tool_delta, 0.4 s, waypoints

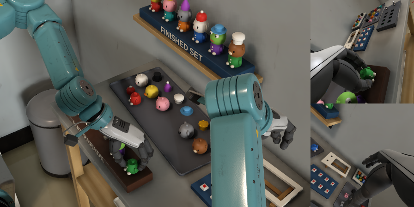R 187 582 517, 0 100 0, 82 0 57, 96, tips 15 -12 123, 21 106 124, 4 106 125. L -59 779 663, 7 100 -2, -99 7 10, 25, tips 15 -27 124, 24 -68 125, 6 -66 125. Base. Camera 832, 0 66 75, 100 0 0

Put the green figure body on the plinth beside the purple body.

R500500500 L500500504500500500502t500502500i500499500m500499500
